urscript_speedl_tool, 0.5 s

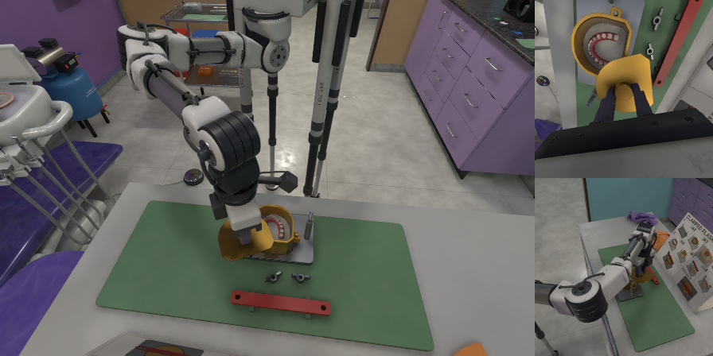R -53 443 268, -1 100 0, 33 1 -95, 30. Base. Camera 565, -1 74 67, 100 1 0

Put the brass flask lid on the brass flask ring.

speedl(in_tool([0.109, -0.053, 0.022, -0.01, 0.00, 0.77]), a=5)
rq_move(208)
set_base([0.000, 0.000, 0.000])
